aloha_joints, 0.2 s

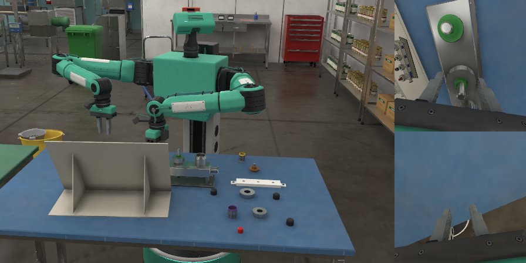R joints 105 65 -105 132 -87 84 -113, 422 -273 971, 0 1 -100, 0 -100 -1, 33. L joints 96 25 -99 105 93 -83 -15, 533 48 949, 0 0 -100, -100 7 0, 59. Torso joints 612. Base. Camera 1953 748 1634, -88 -33 -34, -36 93 2
[1.672, 0.445, -1.727, 1.834, 1.623, -1.441, -0.264, 0.54, 1.830, 1.130, -1.837, 2.311, -1.513, 1.466, -1.977, 0.30, 0.612, 0.000, 0.000, 0.000]

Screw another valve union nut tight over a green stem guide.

[1.681, 0.442, -1.735, 1.833, 1.633, -1.437, 0.259, 0.54, 1.831, 1.130, -1.836, 2.311, -1.512, 1.467, -1.978, 0.30, 0.612, 0.000, 0.000, 0.000]
